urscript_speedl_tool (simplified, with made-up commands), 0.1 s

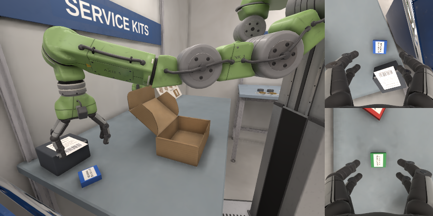R -139 267 890, 0 100 1, 100 0 -10, 86, tips 19 -51 147, 18 51 147, -18 51 147, -18 -51 147. L -229 226 374, -3 100 5, -80 1 -60, 94, tips 19 55 147, 18 -55 147, -18 -55 147, -18 55 147. Base. Camera 1207, 0 31 95, 100 2 0

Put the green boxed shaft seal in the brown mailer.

right: speedl(in_tool([-0.005, -0.004, 0.160, 0.00, 0.00, 0.00]), a=5)
right: rq_move(126)
right: set_thumb([0.000, 0.000, 0.000])
right: set_index([0.000, -0.016, 0.000])
right: set_middle([0.000, -0.016, 0.000])
right: set_ring([0.000, 0.018, 0.000])
left: speedl(in_tool([0.000, 0.000, 0.000, 0.00, 0.00, 0.00]), a=5)
left: rq_move(65)
left: set_thumb([0.000, 0.000, 0.000])
left: set_index([0.000, 0.000, 0.000])
left: set_middle([0.000, 0.000, 0.000])
left: set_ring([0.000, 0.000, 0.000])
set_base([0.000, 0.000, 0.00])
